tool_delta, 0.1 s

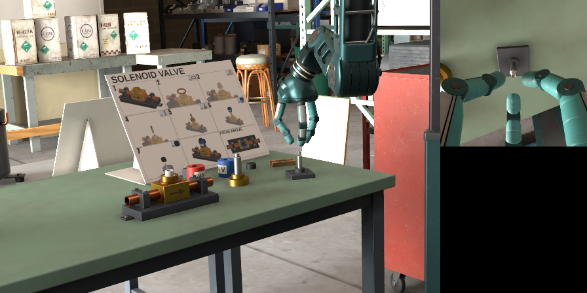R 176 349 1761, 0 100 0, 91 0 -41, 25, tips 0 -21 152, 18 10 152, -18 10 152. Base. Camera 444, -1 20 98, 100 5 0

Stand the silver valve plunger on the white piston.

R499499505500500500501t500500500i500500500m500500500
